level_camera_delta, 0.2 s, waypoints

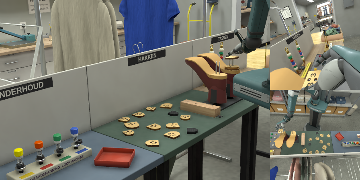R 507 380 1949, -56 54 63, 74 -2 67, 41, tips 15 7 125, 15 83 125, 6 43 68. Base. Camera 1440, -1 28 96, 100 4 0

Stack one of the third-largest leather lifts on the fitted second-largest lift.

R500500501500501500492t500508499i500493500m500500506 B500500500
